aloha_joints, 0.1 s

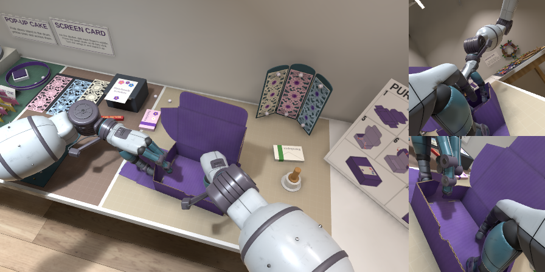R joints 53 61 -60 113 33 -44 35, 648 -257 26, 13 -2 -99, 90 41 11, 25, tips 21 27 153, 22 89 155, 9 54 93. L joints 52 23 -47 82 113 -61 -80, 629 -101 58, -8 -64 -76, 10 76 -65, 35, tips 22 -20 154, 22 -96 155, 9 -55 93. Torso joints 513. Base. Camera 236 -320 745, 62 14 -77, 26 -97 3
[0.910, 0.406, -0.816, 1.433, 1.975, -1.064, -1.403, 0.29, 0.022, -0.020, 0.154, 0.022, -0.096, 0.155, 0.009, -0.055, 0.093, 0.928, 1.068, -1.049, 1.968, 0.570, -0.773, 0.607, 0.21, 0.021, 0.027, 0.153, 0.022, 0.089, 0.155, 0.009, 0.054, 0.093, 0.513, 0.000, 0.000, 0.000]

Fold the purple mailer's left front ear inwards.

[0.934, 0.374, -0.843, 1.414, 1.963, -1.036, -1.393, 0.29, 0.021, -0.020, 0.153, 0.022, -0.096, 0.155, 0.009, -0.055, 0.092, 0.903, 1.061, -1.044, 1.954, 0.527, -0.738, 0.631, 0.22, 0.026, 0.026, 0.154, 0.022, 0.089, 0.154, 0.009, 0.054, 0.093, 0.512, 0.000, 0.000, 0.000]
